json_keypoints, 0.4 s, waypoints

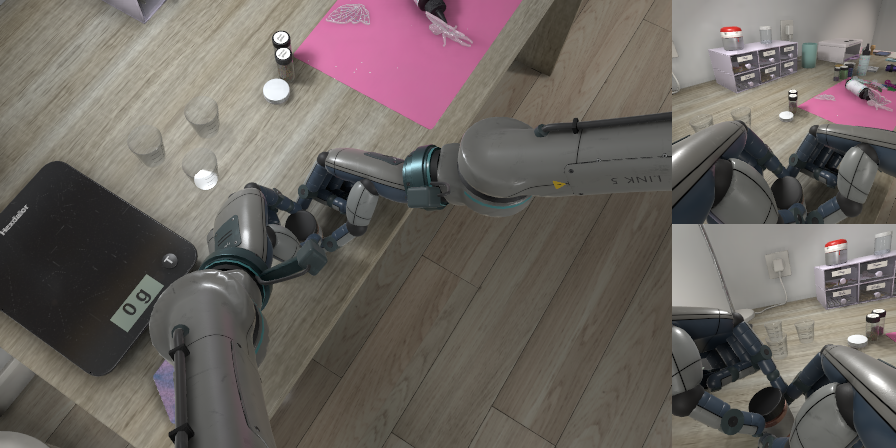R 675 130 20, -1 76 -65, 100 3 2, 11, tips 16 22 122, 15 64 122, 7 33 70, -8 29 64, -17 31 57. L 670 138 46, -7 -58 -81, -99 13 0, 8, tips 16 -27 122, 15 -70 123, 7 -31 74, -8 -28 67, -17 -30 58. Camera 392 276 745, 34 -22 -92, -59 -81 -2
{"right": {"points": [676.4, 38.9, 98.0, 659.9, 129.3, 19.4, 690.8, 130.2, 20.0], "thumb": [16.1, 22.3, 122.3], "index": [15.5, 63.8, 122.4], "middle": [7.0, 32.5, 70.0], "ring": [-7.7, 28.7, 64.1], "little": [-17.1, 31.2, 56.6]}, "left": {"points": [678.3, 207.7, 143.8, 655.4, 139.9, 46.4, 683.6, 136.3, 46.5], "thumb": [15.8, -27.1, 121.6], "index": [15.0, -69.8, 122.7], "middle": [6.9, -31.4, 74.0], "ring": [-7.8, -28.3, 66.9], "little": [-16.6, -30.4, 58.4]}}

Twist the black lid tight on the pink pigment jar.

{"right": {"points": [676.2, 39.7, 97.2, 664.7, 130.1, 18.5, 684.7, 130.8, 18.9], "thumb": [16.4, 44.1, 116.0], "index": [18.7, 43.3, 116.2], "middle": [7.0, 32.5, 69.9], "ring": [-8.1, 29.1, 63.4], "little": [-16.5, 31.0, 57.6]}, "left": {"points": [678.3, 206.4, 144.5, 659.3, 138.2, 47.1, 679.1, 135.5, 47.1], "thumb": [16.2, -43.6, 116.5], "index": [18.3, -51.2, 118.9], "middle": [6.9, -31.4, 71.0], "ring": [-7.7, -28.6, 62.5], "little": [-16.4, -31.1, 57.5]}}
